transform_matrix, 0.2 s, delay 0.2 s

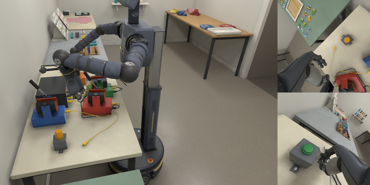R 488 -616 842, 8 0 -100, -3 -100 0, 7, tips 15 35 124, 24 57 125, 7 57 125, -10 42 56, -22 42 51. L 441 372 1132, -24 -63 -74, 14 -78 61, 29, tips 15 -25 124, 23 -68 126, 6 -69 125, -10 -40 66, -22 -39 59. Base. Camera 395 1354 1711, -24 -82 -52, -96 26 4
right matrix: 0.996 -0.033 0.083 0.488 -0.032 -0.999 -0.004 -0.616 0.084 0.002 -0.997 0.842; gripper: 0.007; thumb: 0.015 0.035 0.124; index: 0.024 0.057 0.125; middle: 0.007 0.057 0.125; ring: -0.010 0.042 0.056; little: -0.022 0.042 0.051
left matrix: 0.962 0.135 -0.236 0.441 -0.044 -0.778 -0.627 0.372 -0.269 0.614 -0.743 1.132; gripper: 0.029; thumb: 0.015 -0.025 0.124; index: 0.023 -0.068 0.126; middle: 0.006 -0.069 0.125; ring: -0.010 -0.040 0.066; little: -0.022 -0.039 0.059
base: 0.000 0.000 0.000

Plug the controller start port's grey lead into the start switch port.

right matrix: 0.996 -0.033 0.084 0.497 -0.032 -0.999 -0.004 -0.615 0.084 0.001 -0.996 0.842; gripper: 0.000; thumb: 0.017 0.056 0.116; index: 0.022 0.047 0.121; middle: 0.006 0.048 0.121; ring: -0.010 0.042 0.057
left matrix: 0.962 0.136 -0.236 0.441 -0.044 -0.778 -0.627 0.372 -0.269 0.614 -0.742 1.132; thumb: 0.014 -0.024 0.124; index: 0.023 -0.069 0.126; little: -0.021 -0.039 0.058
